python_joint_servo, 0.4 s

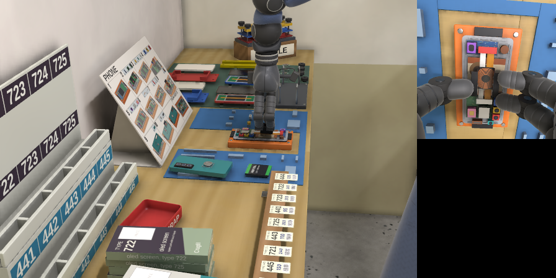R joints 120 44 -128 104 -69 18 22, 757 -330 48, -2 2 -100, -56 83 2, 27, tips 0 -27 158, 15 22 159, -15 22 159. Torso joints 548. Camera -144 774 657, 65 -64 -41, -71 -70 -4
arm.servo_j([2.096, 0.765, -2.241, 1.823, -1.197, 0.306, 0.387])
arm.gripper.move(0.027)
arm.move_thumb(0.000, -0.027, 0.158)
arm.move_index(0.015, 0.022, 0.159)
arm.move_middle(-0.015, 0.022, 0.159)
torso.move(0.548)

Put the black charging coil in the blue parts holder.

arm.servo_j([2.095, 0.770, -2.240, 1.824, -1.192, 0.306, 0.385])
arm.gripper.move(0.022)
arm.move_thumb(0.000, -0.024, 0.158)
arm.move_index(0.015, 0.021, 0.158)
arm.move_middle(-0.015, 0.021, 0.158)
